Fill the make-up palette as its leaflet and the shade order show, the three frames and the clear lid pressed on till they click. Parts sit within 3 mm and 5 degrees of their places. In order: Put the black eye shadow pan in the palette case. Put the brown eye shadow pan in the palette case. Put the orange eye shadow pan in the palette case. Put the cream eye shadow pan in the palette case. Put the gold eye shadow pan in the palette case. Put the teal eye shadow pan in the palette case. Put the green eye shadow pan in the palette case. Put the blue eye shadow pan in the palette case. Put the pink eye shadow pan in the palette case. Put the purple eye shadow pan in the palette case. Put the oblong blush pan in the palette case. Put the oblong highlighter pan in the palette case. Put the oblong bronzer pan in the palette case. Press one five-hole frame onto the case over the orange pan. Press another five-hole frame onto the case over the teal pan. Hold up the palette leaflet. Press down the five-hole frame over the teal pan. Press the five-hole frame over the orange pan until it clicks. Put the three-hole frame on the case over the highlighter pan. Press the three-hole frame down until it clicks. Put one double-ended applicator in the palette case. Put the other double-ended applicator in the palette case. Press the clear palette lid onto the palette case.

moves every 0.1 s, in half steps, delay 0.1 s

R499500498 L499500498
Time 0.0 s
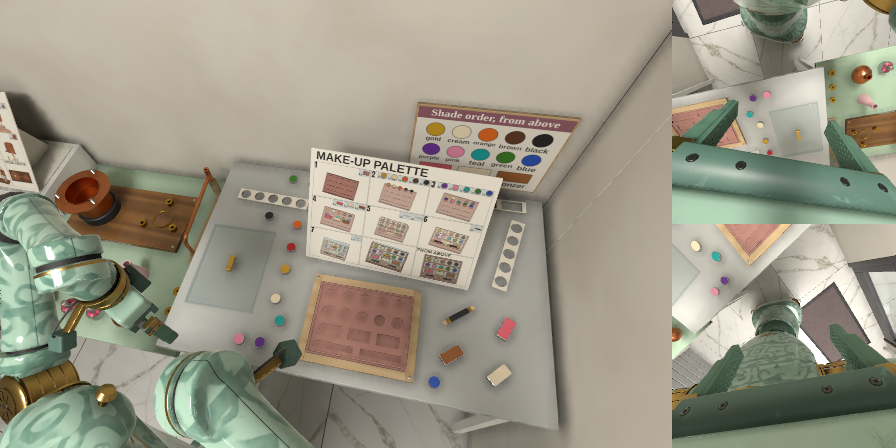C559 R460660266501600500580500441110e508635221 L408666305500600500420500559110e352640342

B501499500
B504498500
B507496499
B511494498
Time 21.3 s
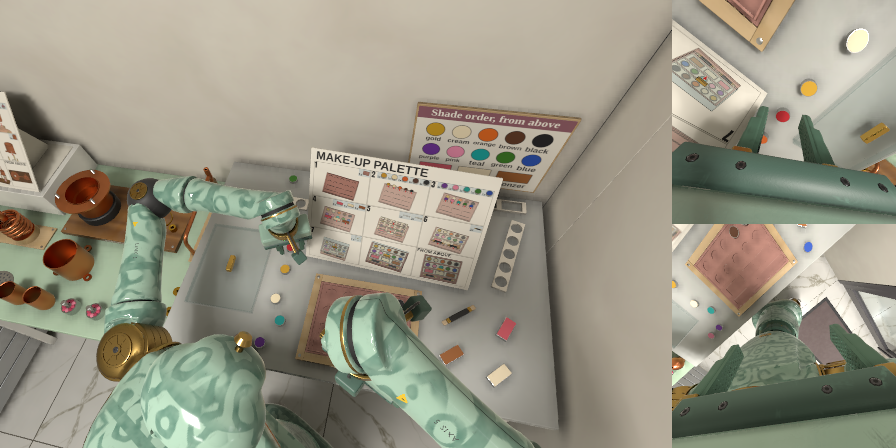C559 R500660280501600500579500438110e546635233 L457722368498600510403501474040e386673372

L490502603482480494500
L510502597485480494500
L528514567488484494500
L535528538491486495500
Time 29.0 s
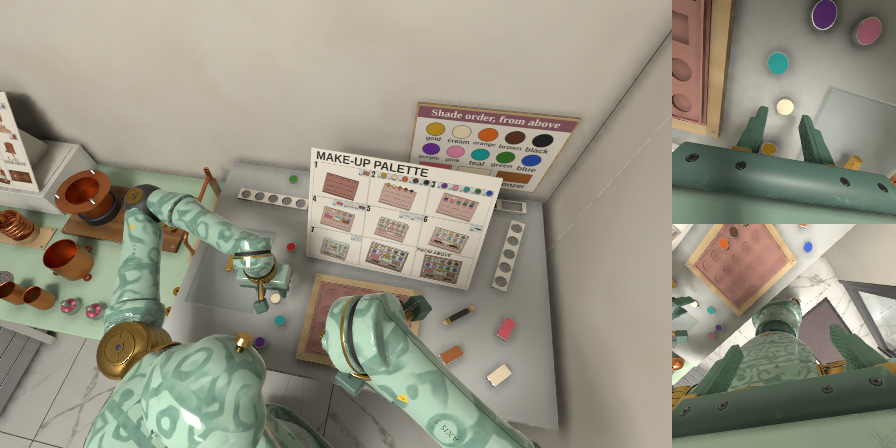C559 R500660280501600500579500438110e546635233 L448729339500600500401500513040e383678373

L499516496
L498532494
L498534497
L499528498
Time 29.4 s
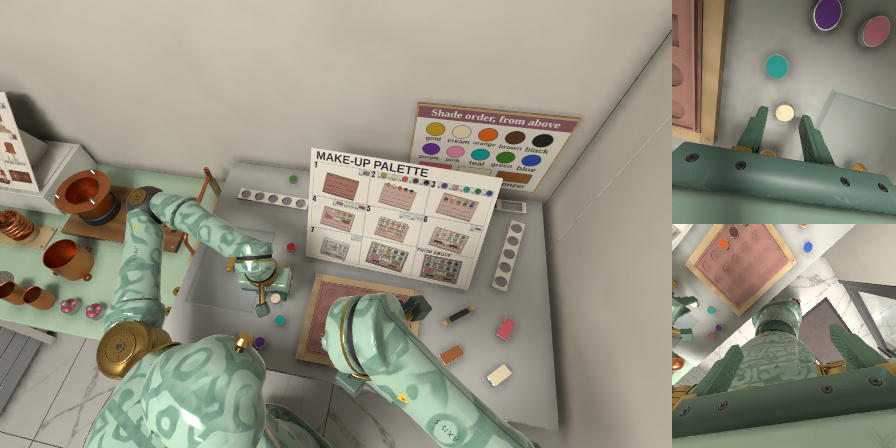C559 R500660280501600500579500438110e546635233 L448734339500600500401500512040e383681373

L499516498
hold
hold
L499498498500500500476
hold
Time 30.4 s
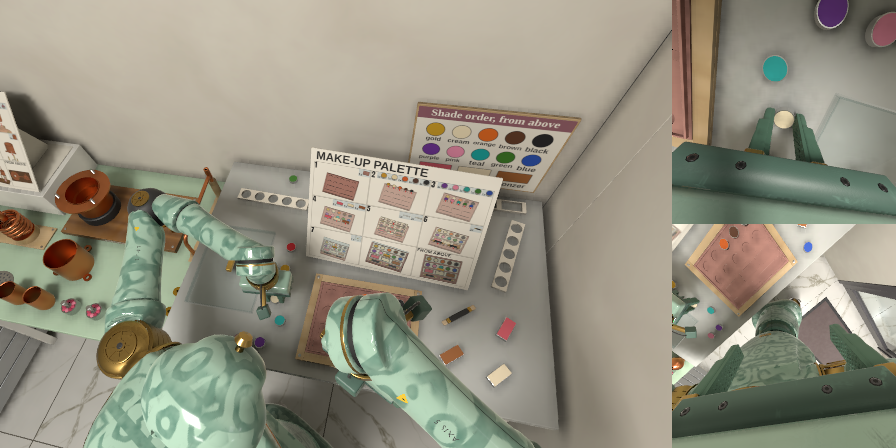C559 R500660280501600500579500438110e546635233 L448736338500600500401500512024e383682373

L522450498500502500500
L542442498
L570454498500504500500
L596472498500506500500
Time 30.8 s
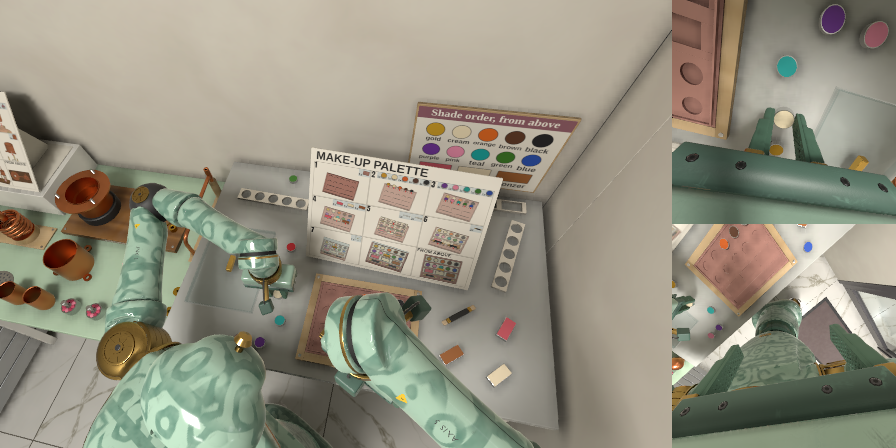C559 R500660280501600500579500438110e546635233 L455725338500600500401500514024e393675373

L606488498
L607496497502504499500
L603504498
L594510499500504497500
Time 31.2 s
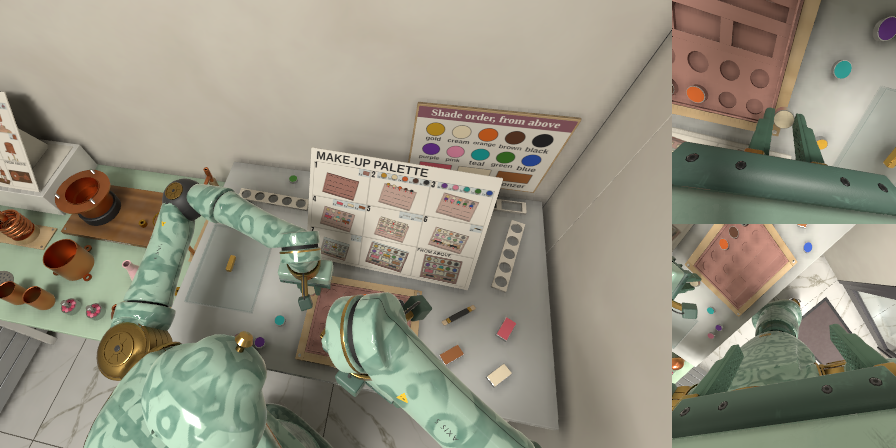C559 R500660280501600500579500438110e546635233 L477723338499600500402499517024e415672370

L576520499500504497500
L556526499500504497500
L531526501
L513522500
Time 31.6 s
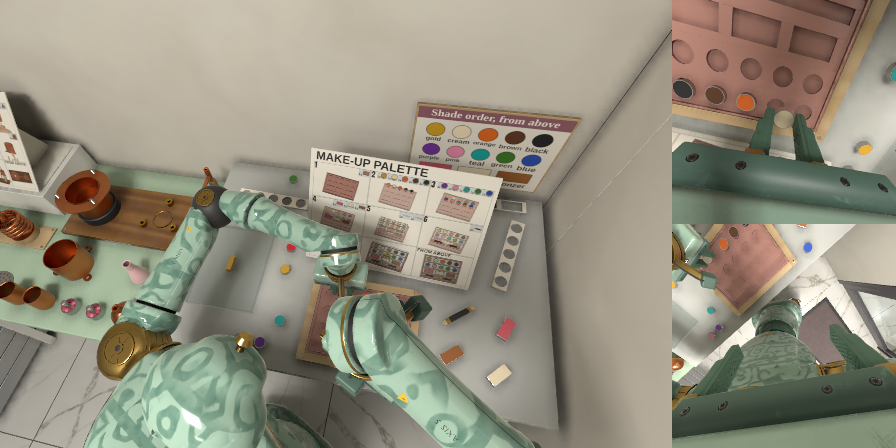C559 R500660280501600500579500438110e546635233 L491726337499600500402499520024e424674367

L503512500
hold
L499500498
hold
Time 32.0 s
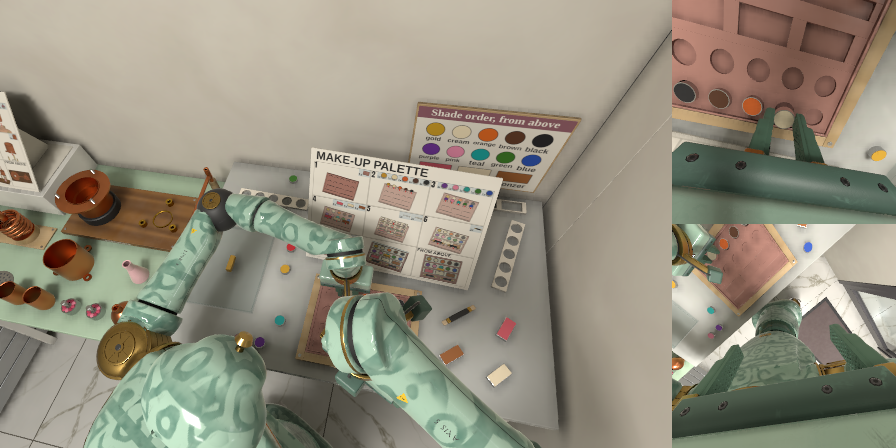C559 R500660280501600500579500438110e546635233 L493730337500600500402500520024e426676366

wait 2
L500504500
L498508501
L498512501
L500512500
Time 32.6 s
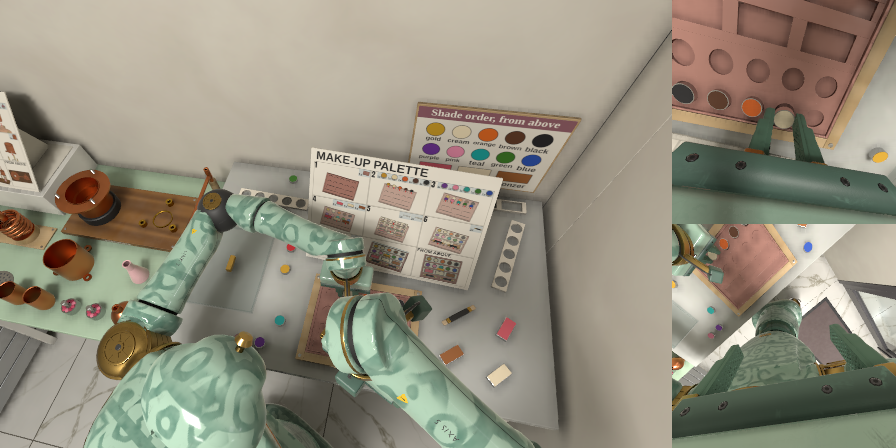C559 R500660280501600500579500438110e546635233 L493731338500600500402500520024e426677366

L499510498
L499508498
L500506500
L500504500500500500510
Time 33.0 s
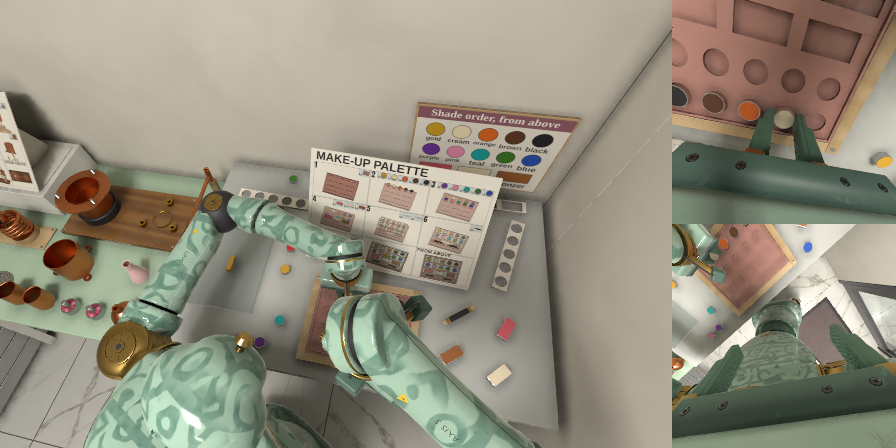C559 R500660280501600500579500438110e546635233 L493733337500600500402500520024e426678367

L499502498500500500505
hold
hold
hold
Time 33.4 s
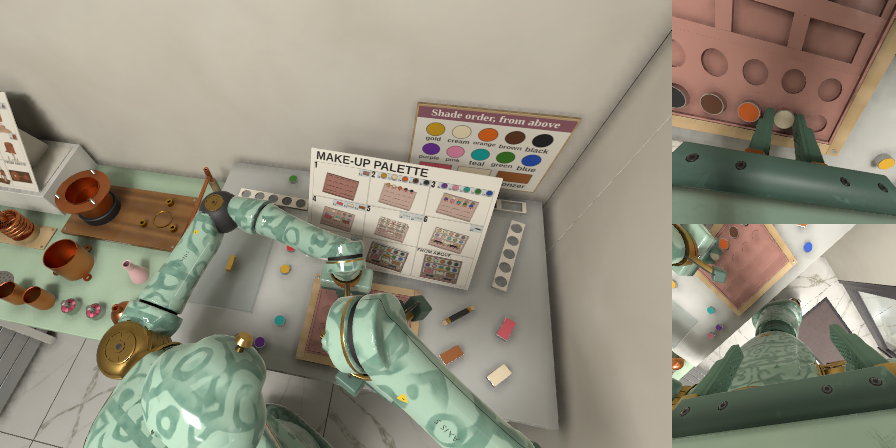C559 R500660280501600500579500438110e546635233 L493734337500600500402500520024e426678367

hold
L500496500
L497480500
L490464503
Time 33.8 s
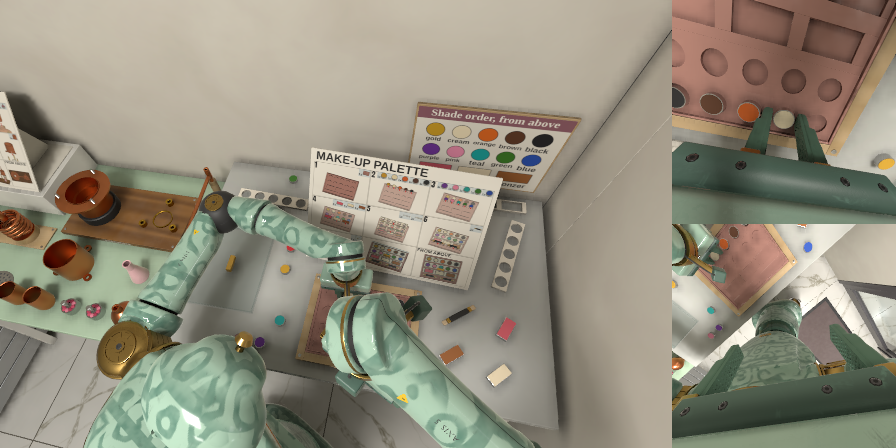C559 R500660280501600500579500438110e546635233 L493734338500600500402500520029e426678367

L464454519500498500500
L432452533500496500511e431478522
L408468545500494500500e406490526
L394486553501494502500e389496524
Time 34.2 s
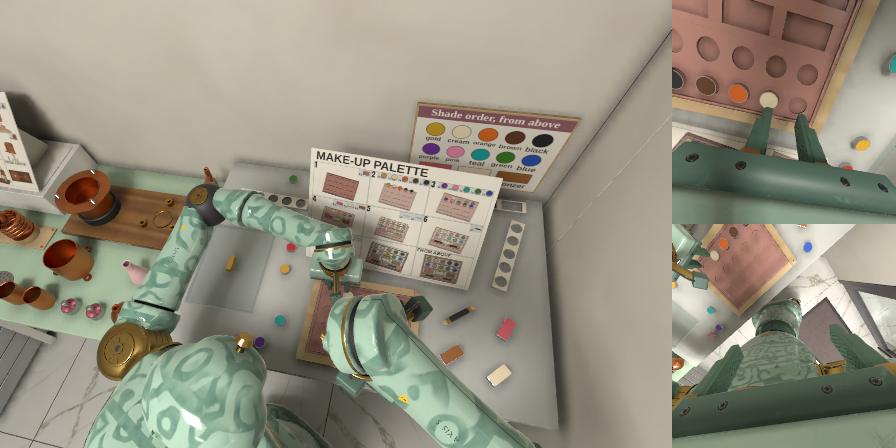C559 R500660280501600500579500438110e546635233 L486725341500600500402500518038e417673369

L393498555501496502500
L397504551498496501500
L413512541498496501500
L431518532501496502500
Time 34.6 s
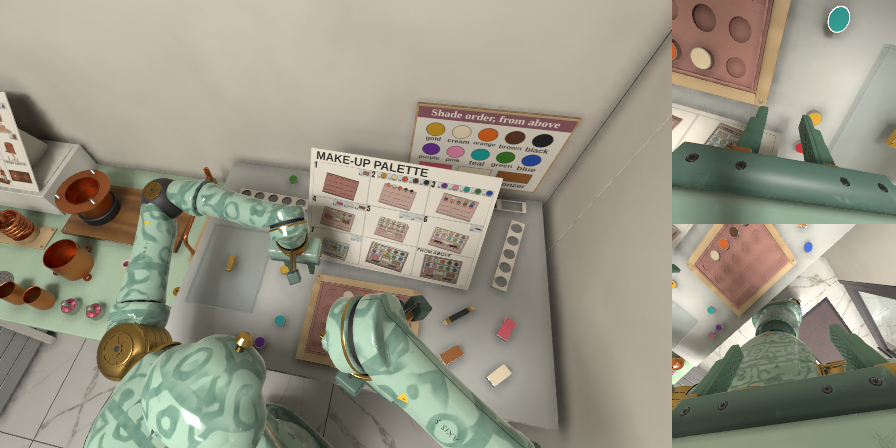C559 R500660280501600500579500438110e546635233 L461724355501600499401501514040e387674373

L458522521
L480522511500498503500
L492514503
L497504500
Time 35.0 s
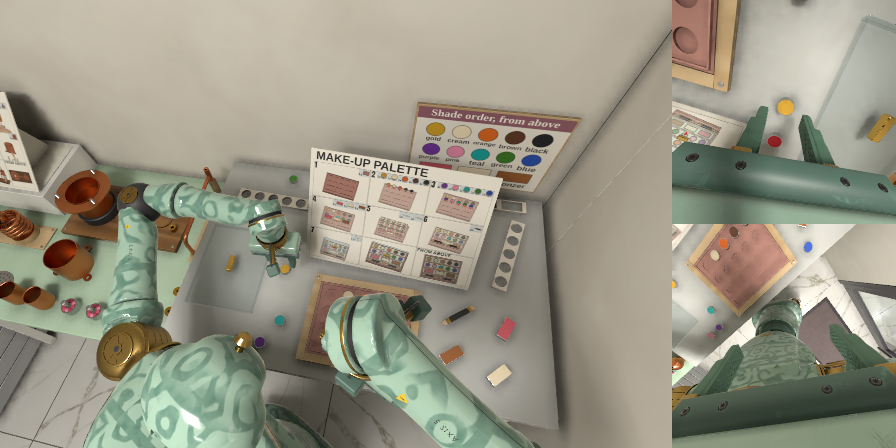C559 R500660280501600500579500438110e546635233 L453728359500600500401500513040e381676372

hold
hold
L499516498
L500532497
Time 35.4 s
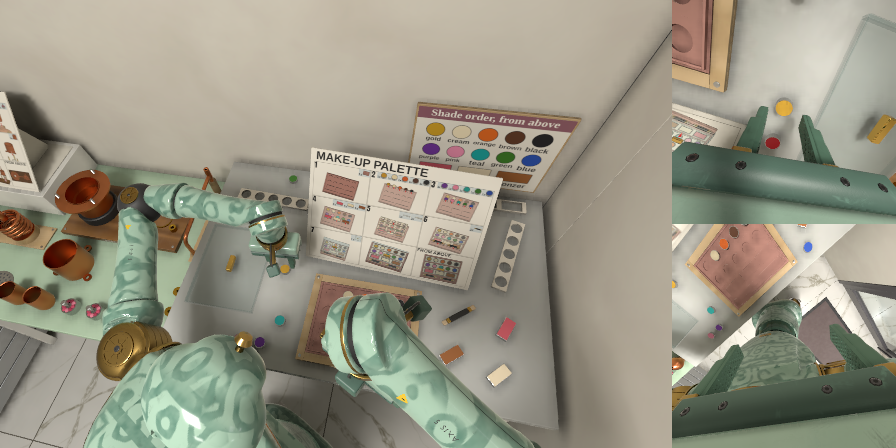C559 R500660280501600500579500438110e546635233 L453729359500600500401500512040e381677372

L499534498
L499526498
L499514498
hold
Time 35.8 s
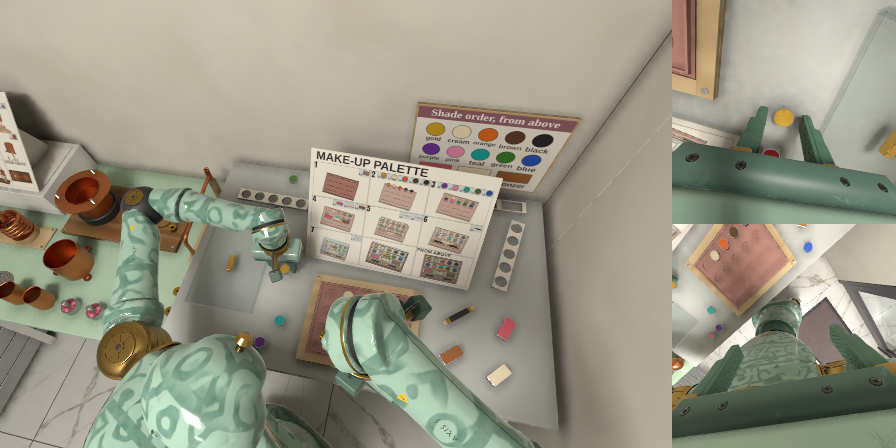C559 R500660280501600500579500438110e546635233 L452736358499600500401500512040e381680373

hold
L499500498502500499476
hold
L500498500500500500500
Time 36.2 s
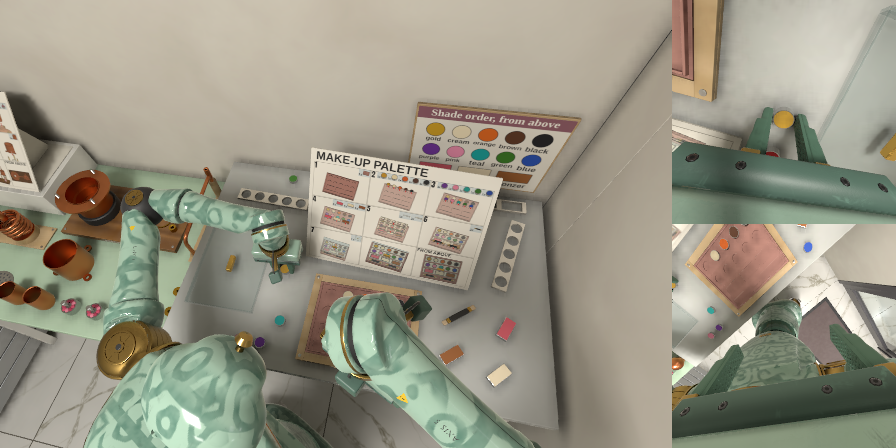C559 R500660280501600500579500438110e546635233 L452736358500600500401500512025e381680373

hold
L500496500
L499484498
L503468498500500500490
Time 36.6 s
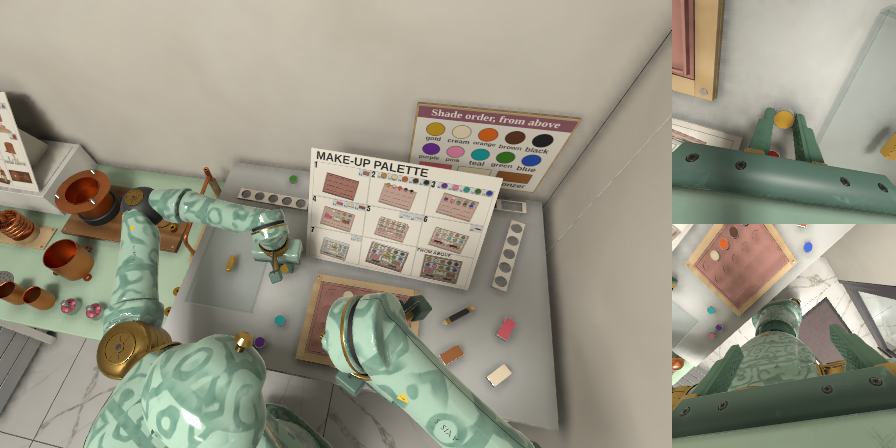C559 R500660280501600500579500438110e546635233 L452735358500600500401500512024e381680373

L520452487500502500500
L541442475500504500500
L566454461500506500500
L583476447500506500500
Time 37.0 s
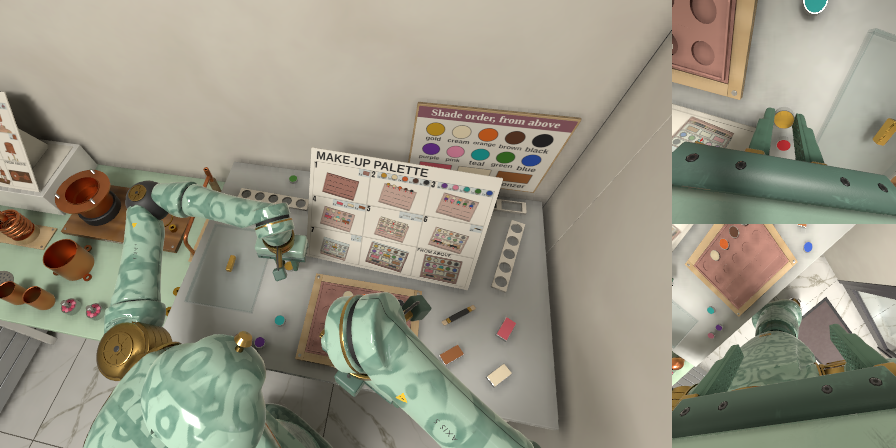C559 R500660280501600500579500438110e546635233 L459725355500600500401500514024e386675373

L587494446500506500500
L581504451
L567514459500504497500
L551522467500504497500
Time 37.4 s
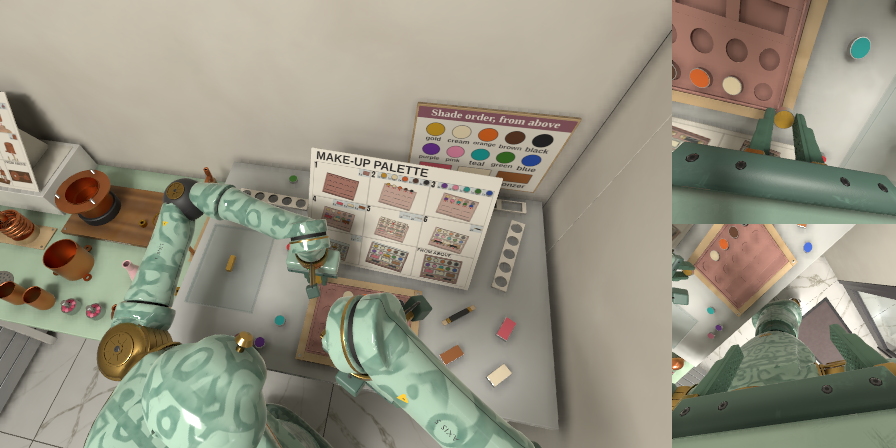C559 R500660280501600500579500438110e546635233 L479725342499600500402499518024e411673371

L528524480
L514520492499502498500
L505512496
hold
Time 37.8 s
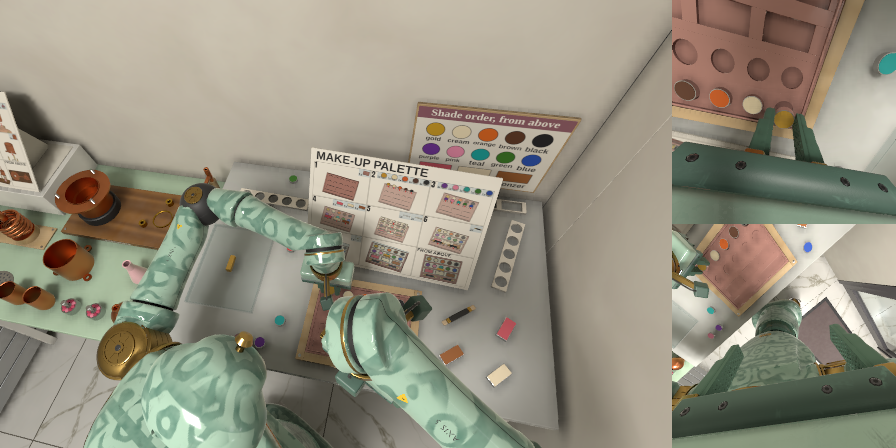C559 R500660280501600500579500438110e546635233 L483729340500600500402500520024e416676370

hold
hold
L498504501
L498510501
L499514498
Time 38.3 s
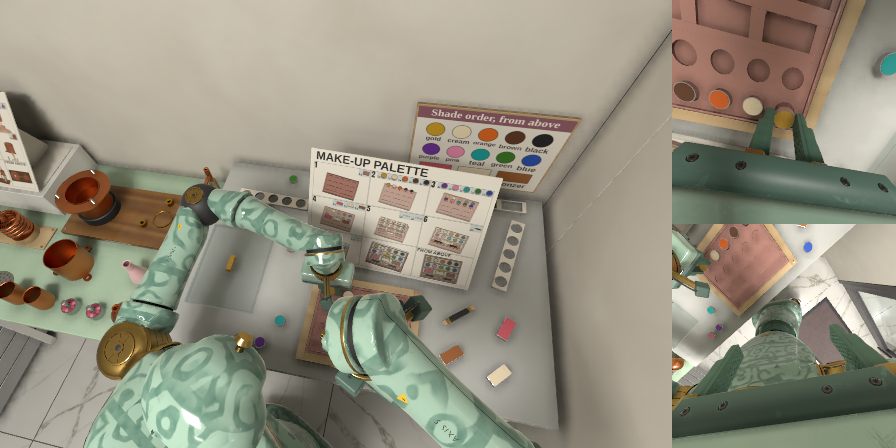C559 R500660280501600500579500438110e546635233 L483730340500600500402500520024e416676370

L499514498
L499510498
L500506500
L500504500
